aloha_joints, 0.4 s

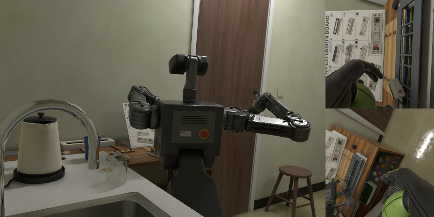R joints 97 126 -73 130 -46 79 -93, 238 -333 242, 14 95 -29, 50 -32 -81, 96, tips 15 -12 123, 21 106 124, 4 106 125, -13 107 122, -28 104 102. L joints 103 -1 -108 109 59 -104 80, 422 -4 89, 18 59 -79, -96 29 -1, 57, tips 15 -11 124, 23 -83 126, 7 -83 125, -10 -40 66, -22 -39 60. Torso joints 349. Base. Camera -1381 457 534, 96 -23 -14, -22 -97 6
[1.804, -0.023, -1.882, 1.897, 1.028, -1.807, 1.390, 0.60, 0.015, -0.011, 0.124, 0.023, -0.083, 0.126, 0.007, -0.083, 0.125, -0.010, -0.040, 0.066, -0.022, -0.039, 0.060, 1.698, 2.192, -1.274, 2.263, -0.809, 1.381, -1.627, 1.00, 0.015, -0.012, 0.123, 0.021, 0.106, 0.124, 0.004, 0.106, 0.125, -0.013, 0.107, 0.122, -0.028, 0.104, 0.102, 0.349, 0.000, 0.000, 0.000]

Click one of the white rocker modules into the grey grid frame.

[1.743, -0.046, -1.897, 1.909, 0.914, -1.863, 1.293, 0.60, 0.015, -0.010, 0.124, 0.024, -0.082, 0.125, 0.007, -0.084, 0.125, -0.010, -0.040, 0.066, -0.021, -0.039, 0.060, 1.698, 2.193, -1.274, 2.264, -0.809, 1.381, -1.627, 1.00, 0.015, -0.012, 0.123, 0.021, 0.106, 0.124, 0.004, 0.106, 0.125, -0.013, 0.107, 0.122, -0.028, 0.104, 0.102, 0.349, 0.000, 0.000, 0.000]
